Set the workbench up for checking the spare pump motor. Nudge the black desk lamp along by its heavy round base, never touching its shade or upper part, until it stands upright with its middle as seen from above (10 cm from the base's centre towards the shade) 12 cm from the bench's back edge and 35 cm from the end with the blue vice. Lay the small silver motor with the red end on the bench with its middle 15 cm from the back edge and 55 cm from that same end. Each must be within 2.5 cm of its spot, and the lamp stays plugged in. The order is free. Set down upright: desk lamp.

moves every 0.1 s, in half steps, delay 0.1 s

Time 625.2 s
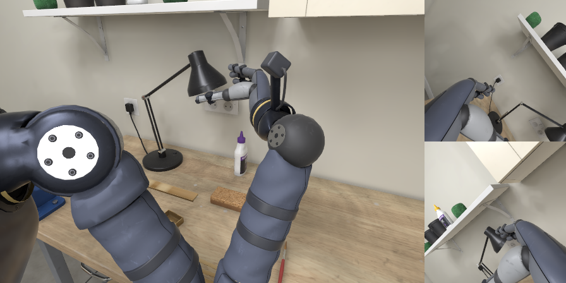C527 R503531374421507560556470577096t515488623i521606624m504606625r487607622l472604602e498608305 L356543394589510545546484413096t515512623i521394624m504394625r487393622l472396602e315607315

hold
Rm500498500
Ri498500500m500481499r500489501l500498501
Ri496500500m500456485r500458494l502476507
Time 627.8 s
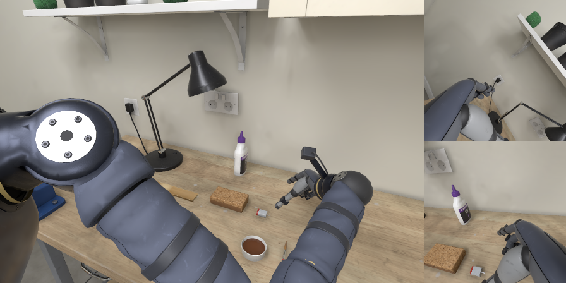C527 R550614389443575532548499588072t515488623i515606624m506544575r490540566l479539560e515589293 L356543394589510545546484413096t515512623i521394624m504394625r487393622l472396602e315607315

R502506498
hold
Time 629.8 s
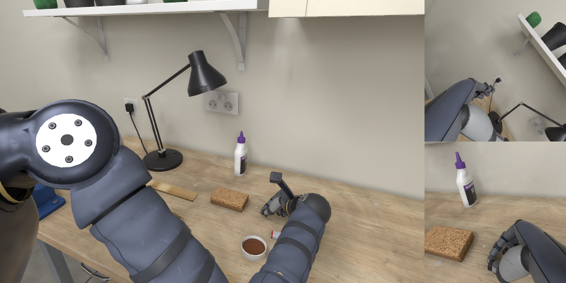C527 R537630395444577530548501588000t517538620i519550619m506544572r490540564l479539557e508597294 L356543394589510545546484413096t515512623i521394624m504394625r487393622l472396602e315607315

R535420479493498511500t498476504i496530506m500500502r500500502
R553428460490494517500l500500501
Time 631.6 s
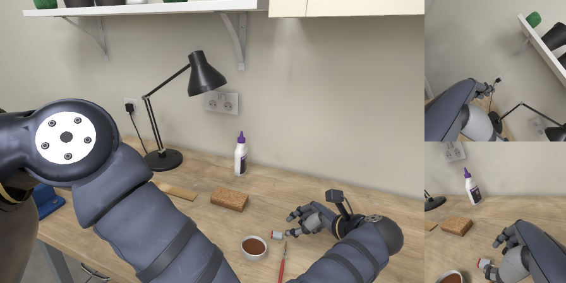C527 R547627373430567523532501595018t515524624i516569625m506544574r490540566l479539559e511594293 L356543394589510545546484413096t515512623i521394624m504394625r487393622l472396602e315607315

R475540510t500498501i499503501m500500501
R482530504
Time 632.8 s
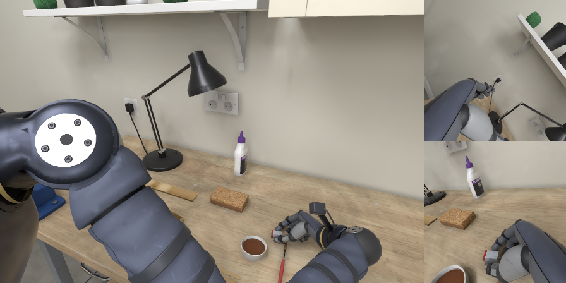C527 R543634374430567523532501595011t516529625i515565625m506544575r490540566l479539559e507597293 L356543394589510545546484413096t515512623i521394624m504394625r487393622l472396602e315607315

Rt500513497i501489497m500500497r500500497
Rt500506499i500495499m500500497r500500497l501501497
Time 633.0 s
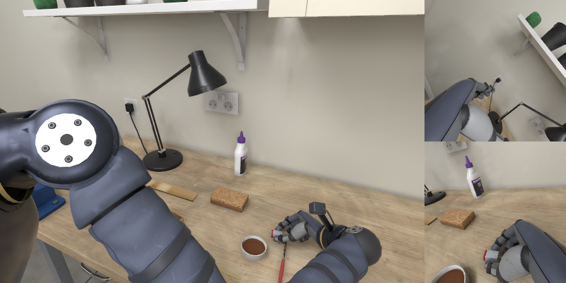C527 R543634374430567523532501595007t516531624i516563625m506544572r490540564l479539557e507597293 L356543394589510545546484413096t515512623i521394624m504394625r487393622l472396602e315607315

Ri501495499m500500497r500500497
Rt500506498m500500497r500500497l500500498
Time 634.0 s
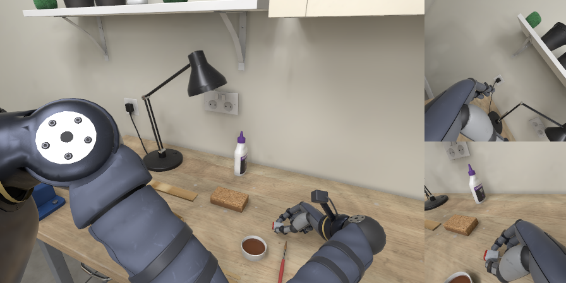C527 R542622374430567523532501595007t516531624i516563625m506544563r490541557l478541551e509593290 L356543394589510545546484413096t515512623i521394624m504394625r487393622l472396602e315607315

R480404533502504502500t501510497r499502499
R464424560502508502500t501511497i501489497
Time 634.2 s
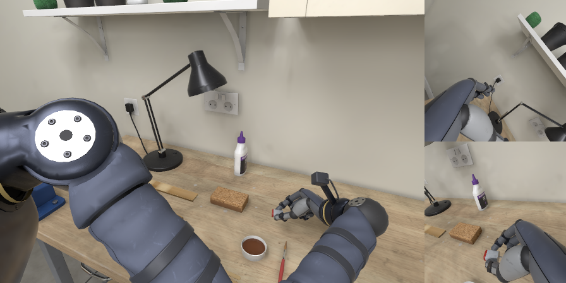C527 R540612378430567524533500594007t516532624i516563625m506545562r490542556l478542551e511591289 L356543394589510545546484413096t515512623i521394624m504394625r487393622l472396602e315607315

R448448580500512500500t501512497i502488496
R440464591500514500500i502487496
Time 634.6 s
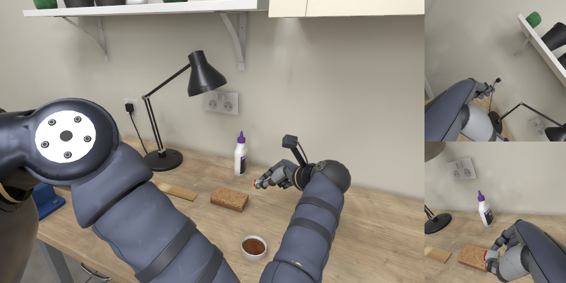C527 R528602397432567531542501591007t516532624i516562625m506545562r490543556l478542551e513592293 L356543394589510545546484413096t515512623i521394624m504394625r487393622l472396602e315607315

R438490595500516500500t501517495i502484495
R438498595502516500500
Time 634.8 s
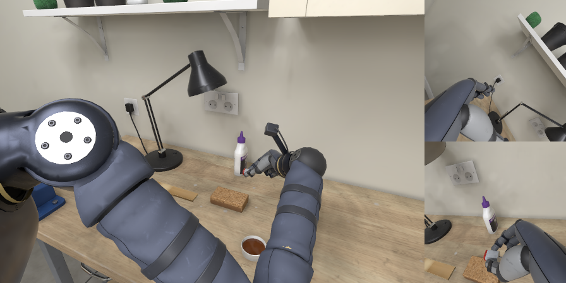C527 R522601407434567534547501588006t516532624i515562625m506545562r490543556l478542551e514592298 L356543394589510545546484413096t515512623i521394624m504394625r487393622l472396602e315607315

R438508595502514500500t501516495i503484494
R438520593500514500500
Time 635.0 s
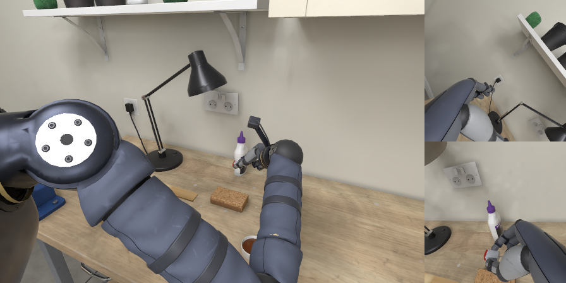C527 R515602418436567538551500586006t515533624i515563625m506545562r490543556l478542551e515593303 L356543394589510545546484413096t515512623i521394624m504394625r487393622l472396602e315607315

R440528593500516500500
R442536591500516498500
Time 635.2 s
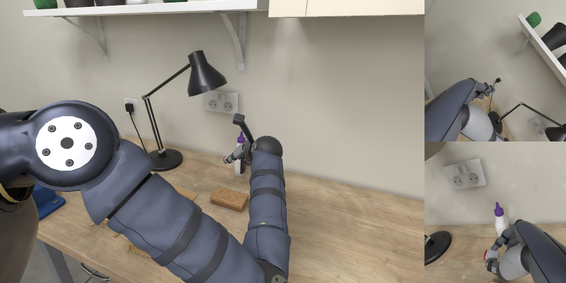C527 R509605428438566541556501583006t515533624i516562625m506545562r490543556l478542551e515595311 L356543394589510545546484413096t515512623i521394624m504394625r487393622l472396602e315607315

R442542589500514498500
R443552587500514500500
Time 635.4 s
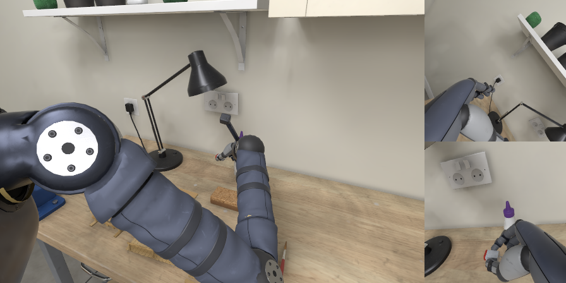C527 R502609438440567544560500580006t515533624i516562625m506545562r490543556l478542551e513598319 L356543394589510545546484413096t515512623i521394624m504394625r487393622l472396602e315607315

R446560580500514500500
R456574563
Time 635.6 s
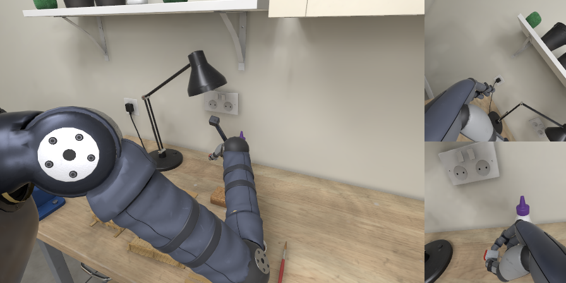C527 R497615447442566547564501577006t515533624i516562625m506545562r490543556l478542551e508602326 L356543394589510545546484413096t515512623i521394624m504394625r487393622l472396602e315607315

R466584543500506498500
R477580523
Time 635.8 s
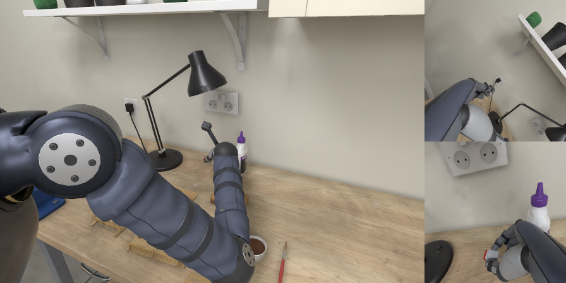C527 R493624452443567548565500576006t515533624i516562625m506545562r490543556l478542551e503606330 L356543394589510545546484413096t515512623i521394624m504394625r487393622l472396602e315607315

R486564512
R493544505
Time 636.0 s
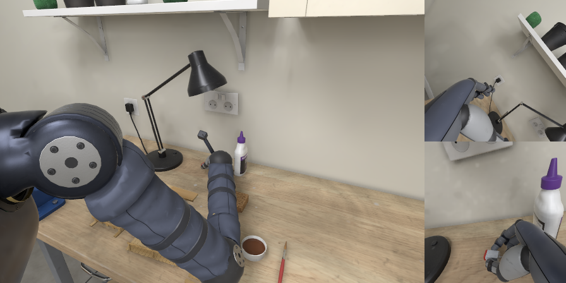C527 R491631454444567549565500576006t515533624i516562625m506545562r490543556l478542551e500608331 L356543394589510545546484413096t515512623i521394624m504394625r487393622l472396602e315607315

R496526503
hold
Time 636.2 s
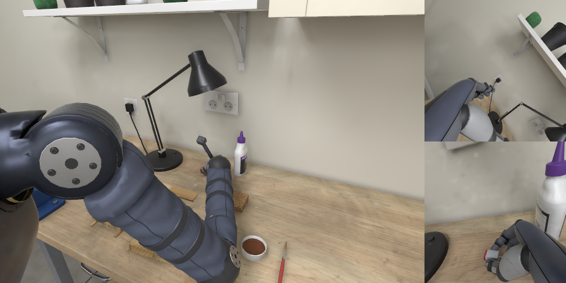C527 R490634454444567549565500576006t515533624i516562625m506545562r490543556l478542551e499608331 L356543394589510545546484413096t515512623i521394624m504394625r487393622l472396602e315607315

R500504500
hold
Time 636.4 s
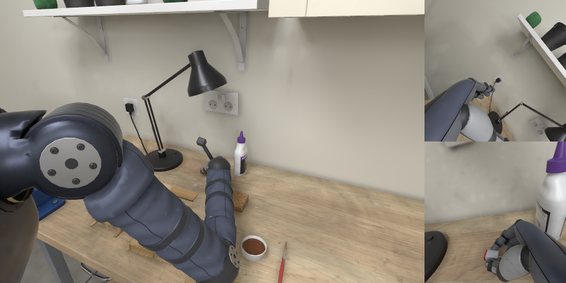C527 R490634454444567549566500576006t515533624i516562625m506545562r490543556l478542551e499608332 L356543394589510545546484413096t515512623i521394624m504394625r487393622l472396602e315607315

hold
R502500498t501512496i501487496
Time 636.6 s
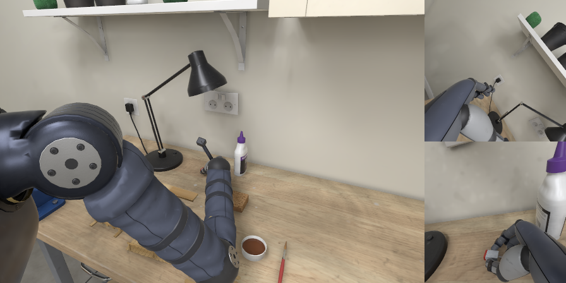C527 R490634454444567549566500576006t515533624i516562625m506545562r490543556l478542551e499608332 L356543394589510545546484413096t515512623i521394624m504394625r487393622l472396602e315607315

Rt500504499i500496499
R502500498t500499500i500501500
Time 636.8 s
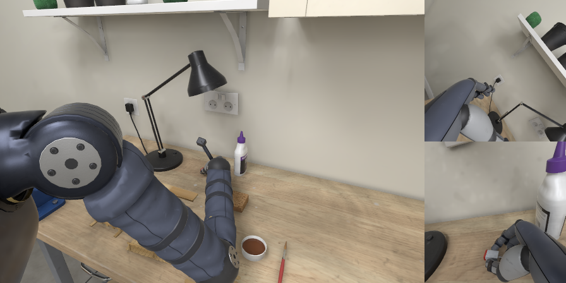C527 R491634454444567549566500576007t515532624i515563625m506545562r490543556l478542551e499608331 L356543394589510545546484413096t515512623i521394624m504394625r487393622l472396602e315607315

R504500497t500498500i501502500
R504494497t500497500i500503500
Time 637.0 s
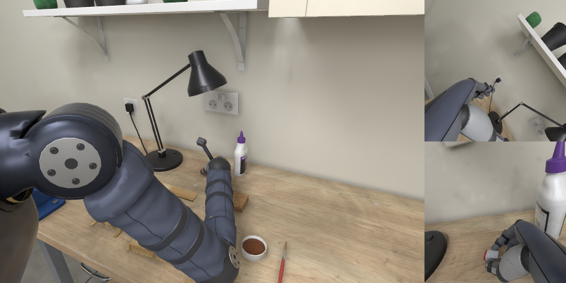C527 R491634454444567549566500576009t515530624i516564625m506545562r490543556l478542551e499608331 L356543394589510545546484413096t515512623i521394624m504394625r487393622l472396602e315607315

R502490498t500496500i500504500
R500492500t500488500i500512500m500499505r500500503l500498504
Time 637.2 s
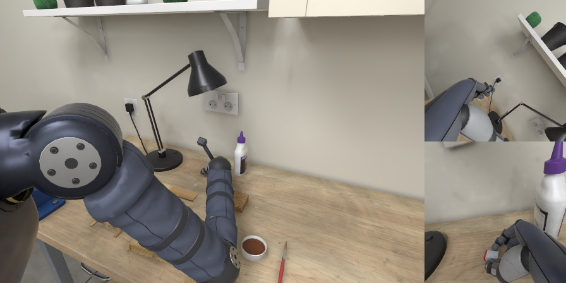C527 R491633453444567549566500575012t515528624i516567625m506545562r490543556l478542551e500608331 L356543394589510545546484413096t515512623i521394624m504394625r487393622l472396602e315607315

Rt500481500i500518500m500499506r500499504l500499503
Rm500500507r500498507l501498505
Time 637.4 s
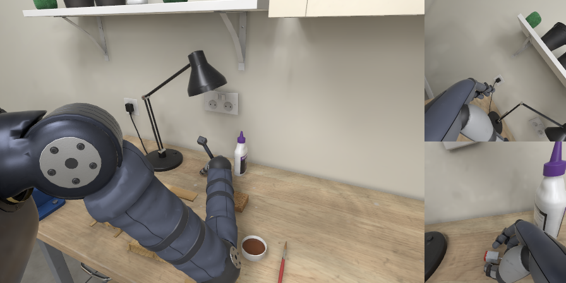C527 R491633453444567549566500575027t515518625i516577625m506544567r490542559l478541554e500608331 L356543394589510545546484413096t515512623i521394624m504394625r487393622l472396602e315607315

Rm500500506l501500503
Rm500500505r500501503l500500503
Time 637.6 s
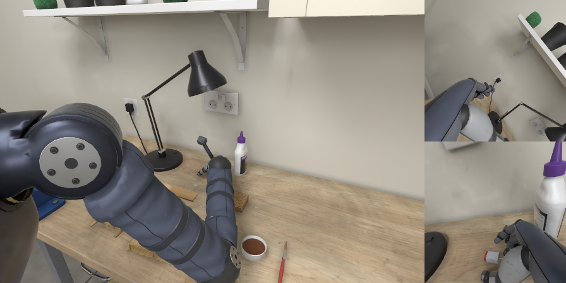C527 R491633453444567549566500575039t515510624i516584625m506544571r490541563l478540556e500608331 L356543394589510545546484413096t515512623i521394624m504394625r487393622l472396602e315607315

R500494500r500500502l500500502
R503478495t500491500i500509500m500500502
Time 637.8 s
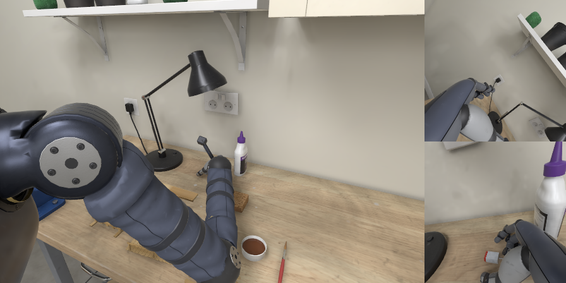C527 R491632453444567549566500576040t515509624i516584625m506544573r490541564l478540557e500608331 L356543394589510545546484413096t515512623i521394624m504394625r487393622l472396602e315607315

R507456493t500483500i500517500
R505434493500498500500t500480498i500516499r500499501l501500501
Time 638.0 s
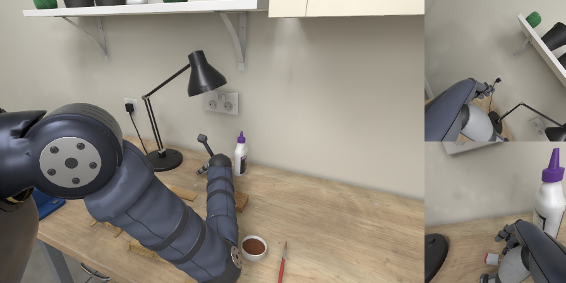C527 R492628453444567549566500575054t515500625i515595626m506544574r490541565l478540558e501607331 L356543394589510545546484413096t515512623i521394624m504394625r487393622l472396602e315607315

R498422498498494498500i500511498
R468440519495484493500r500500501
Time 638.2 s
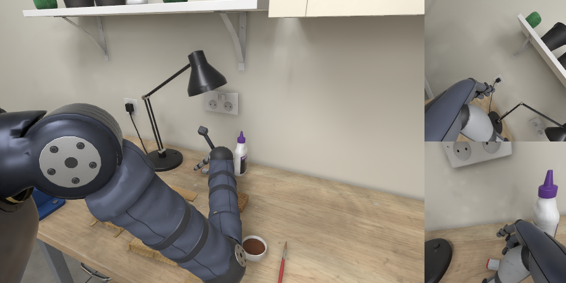C527 R492619452443568547564500577069t515489623i515603624m506544574r490540565l479540559e504605332 L356543394589510545546484413096t515512623i521394624m504394625r487393622l472396602e315607315

R439466539492476489500l500499501
R430492546492474489500
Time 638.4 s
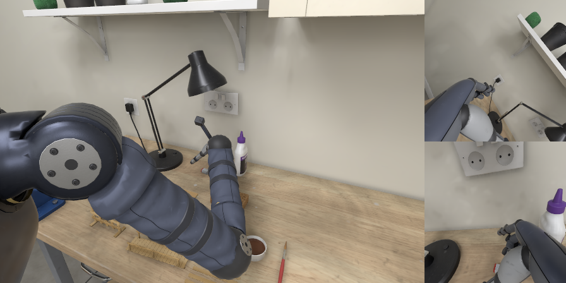C527 R485616456442571540557500582072t515488623i515606624m506544574r490540566l479539559e506602338 L356543394589510545546484413096t515512623i521394624m504394625r487393622l472396602e315607315

R437506543492476489500
R450508531495482493500
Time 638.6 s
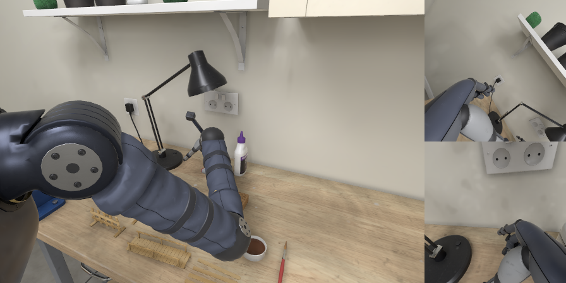C527 R478616461442575533549500587072t515487623i515606624m506544574r490540566l478539560e505600345 L356543394589510545546484413096t515512623i521394624m504394625r487393622l472396602e315607315

R465504521497488494500
R481502511
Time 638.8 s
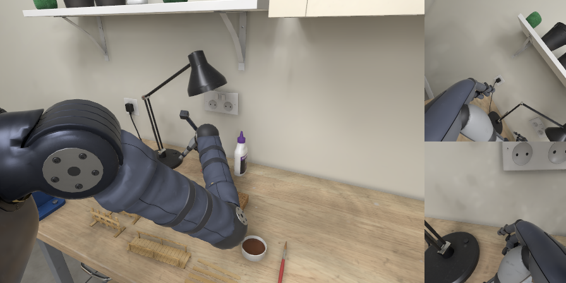C527 R474617463442576529545500589072t515487623i515606624m506544574r490540566l478539560e504599349 L356543394589510545546484413096t515512623i521394624m504394625r487393622l472396602e315607315

hold
R500500500500500500500
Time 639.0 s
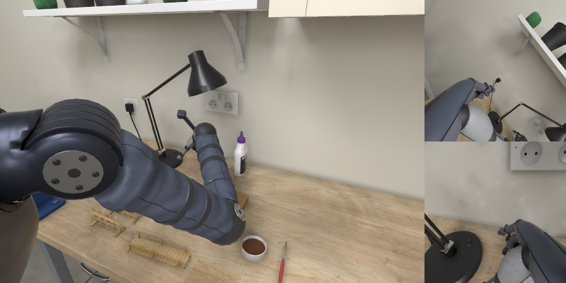C527 R474617463442577529545500589072t515487623i515606624m506544574r490540566l478539560e504599350 L356543394589510545546484413096t515512623i521394624m504394625r487393622l472396602e315607315

hold
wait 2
R491516505
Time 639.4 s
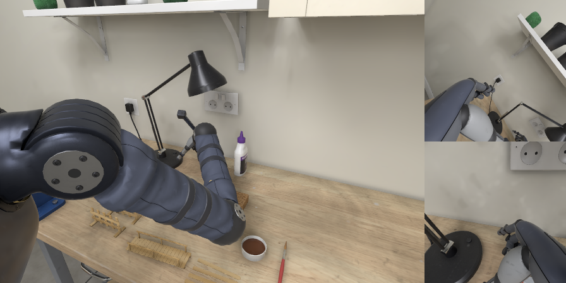C527 R474617463442577529545500589072t515487623i515606624m506544574r490540566l478539560e504599350 L356543394589510545546484413096t515512623i521394624m504394625r487393622l472396602e315607315

R480534513
R474544518
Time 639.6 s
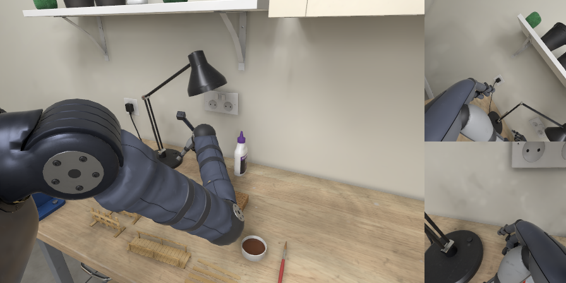C527 R472621465442577529545500589072t515487623i515606624m506544574r490540566l478539560e502601351 L356543394589510545546484413096t515512623i521394624m504394625r487393622l472396602e315607315

R474548518
R480548515
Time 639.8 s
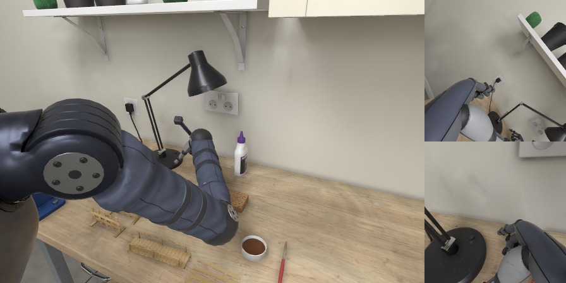C527 R469626467442577529545500590072t515487623i515606624m506544574r490540566l478539560e499602352 L356543394589510545546484413096t515512623i521394624m504394625r487393622l472396602e315607315

R483548510
R491536505
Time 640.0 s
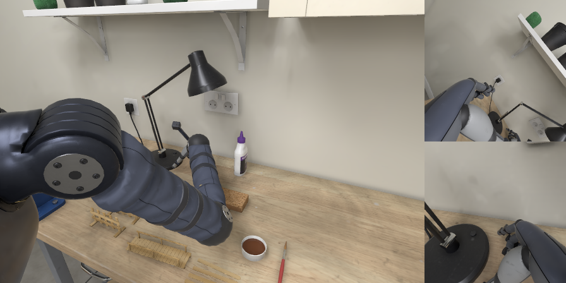C527 R467631468442577528545500590072t515487623i515606624m506544574r490540566l478539560e496603353 L356543394589510545546484413096t515512623i521394624m504394625r487393622l472396602e315607315

R494524503
hold
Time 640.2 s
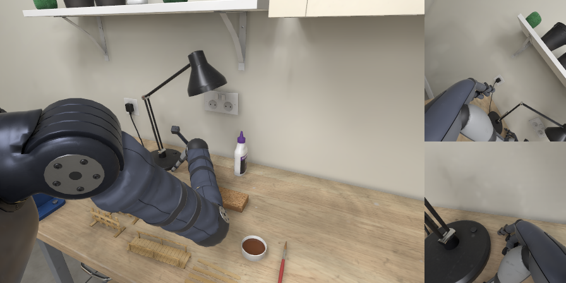C527 R466634468442577529545500590072t515487623i515606624m506544574r490540566l478539560e495604353 L356543394589510545546484413096t515512623i521394624m504394625r487393622l472396602e315607315

R500502500
hold
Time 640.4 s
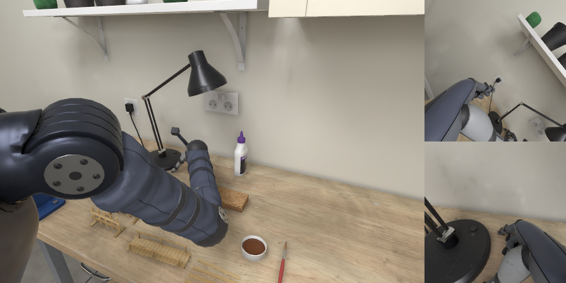C527 R466634469442577529545500589072t515487623i515606624m506544574r490540566l478539560e495604353 L356543394589510545546484413096t515512623i521394624m504394625r487393622l472396602e315607315

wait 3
R491502505
R481502511
